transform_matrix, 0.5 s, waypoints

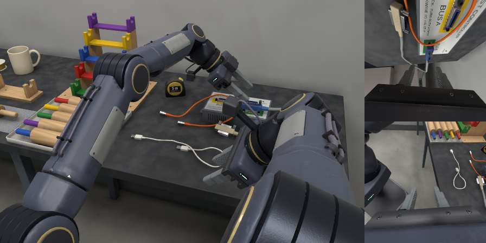R 398 201 176, -32 58 -75, 76 63 17, 42. L 675 494 127, 61 -42 -67, 68 71 17, 50. Camera 133 -220 631, 35 75 -57, 90 -44 -2
right matrix: -0.571 0.755 -0.321 0.398 0.508 0.633 0.584 0.201 0.644 0.170 -0.746 0.176; gripper: 0.042
left matrix: -0.405 0.683 0.608 0.675 0.564 0.710 -0.422 0.494 -0.720 0.172 -0.673 0.127; gripper: 0.050

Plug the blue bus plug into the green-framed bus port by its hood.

right matrix: -0.571 0.755 -0.321 0.398 0.509 0.633 0.584 0.201 0.644 0.170 -0.746 0.176
left matrix: -0.355 0.670 0.651 0.617 0.620 0.691 -0.372 0.458 -0.699 0.272 -0.661 0.165
